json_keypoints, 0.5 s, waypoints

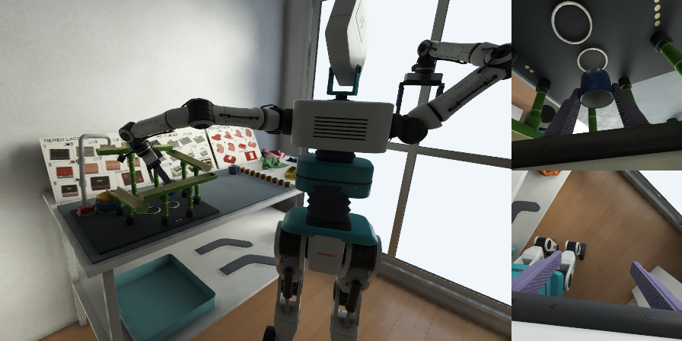R 300 -323 1225, 0 0 -100, 0 -100 0, 128. L -76 642 914, 35 -36 -86, 72 70 0, 57. Base. Camera -975 52 1285, 93 24 -28, 25 -97 3
{"right": {"points": [299.9, -322.6, 1344.8, 300.1, -248.5, 1224.8, 299.9, -396.5, 1224.7]}, "left": {"points": [-118.9, 684.8, 1017.2, -48.8, 668.6, 913.7, -103.9, 614.9, 913.4]}, "base": [0.0, 0.0, 0.000]}

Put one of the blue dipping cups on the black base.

{"right": {"points": [299.8, -323.0, 1344.5, 300.1, -249.0, 1224.5, 299.8, -397.0, 1224.5]}, "left": {"points": [-122.8, 684.6, 978.8, -55.5, 666.9, 875.2, -104.3, 618.1, 874.7]}}
